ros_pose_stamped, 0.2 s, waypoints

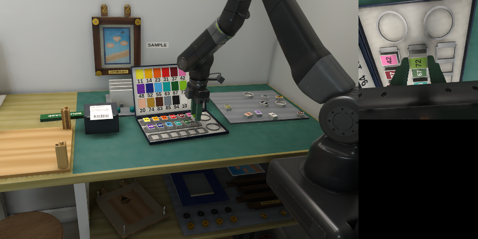R 549 230 846, 0 0 -100, -99 -11 0, 33. Base. Camera -512 598 1382, 86 -25 -45, -25 -97 5
pose: {position: {x: 0.5491, y: 0.2298, z: 0.8455}, orientation: {x: 0.746, y: -0.666, z: 0.000, w: 0.001}}
gripper: {position: 0.0327}
base: {forward: 0.0000, left: 0.0000, turn_left: 0.000}

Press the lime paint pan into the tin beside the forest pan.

pose: {position: {x: 0.5495, y: 0.2296, z: 0.8442}, orientation: {x: 0.746, y: -0.666, z: 0.000, w: 0.001}}
gripper: {position: 0.0228}
base: {forward: 0.0000, left: 0.0001, turn_left: 0.000}
